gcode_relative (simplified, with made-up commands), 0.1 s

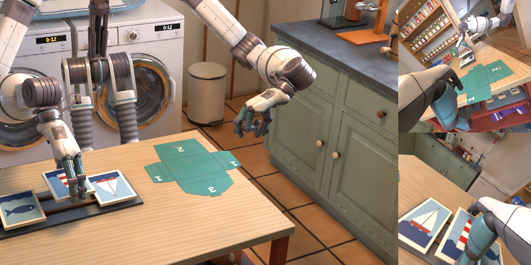R 702 -281 77, 3 0 -100, 99 11 3, 119, tips 22 -25 145, 30 138 148, 6 138 150. L 637 298 80, 6 -26 -96, -24 93 -27, 35, tips 23 -20 140, 23 -96 141, 8 -54 93. Base. Camera 2025 -499 937, -80 36 -47, 39 92 4

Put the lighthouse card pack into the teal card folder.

T1 G91 G1 X-2.4 Y11.7 Z3.8 A0.5 B-0.9 C2.9 S119.0
T2 G91 G1 X0.0 Y0.0 Z0.0 A0.0 B0.0 C0.0 S34.7
